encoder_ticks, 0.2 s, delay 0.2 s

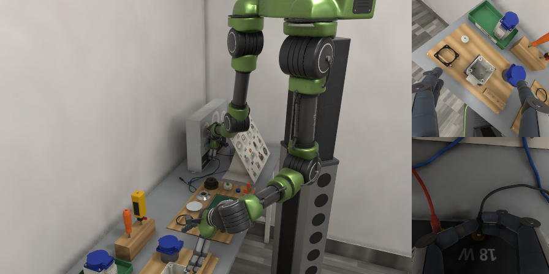R joints 88 4 66 -27 -36 -128, 77 -671 39, 10 -6 -99, 51 86 0, 4, tips 0 -12 128, 12 10 130, -12 9 130. L joints 27 -13 105 59 -94 53, 454 242 211, 51 -20 -84, -8 -98 19, 126, tips 0 75 145, 12 -74 147, -12 -74 147. Torso joints 840. Base. Camera 626 1036 921, -26 -89 -38, -96 29 -2
3054,2099,2798,1739,1642,588,4,0,-12,128,12,10,130,-12,9,130,2357,1905,3242,2718,973,2656,126,0,75,145,12,-74,147,-12,-74,147,840,0,0,2048

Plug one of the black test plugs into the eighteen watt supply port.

3047,2105,2794,1735,1639,597,0,0,-2,121,12,1,126,-12,0,125,2356,1906,3242,2718,974,2656,126,0,75,145,12,-74,147,-12,-74,147,840,0,0,2048
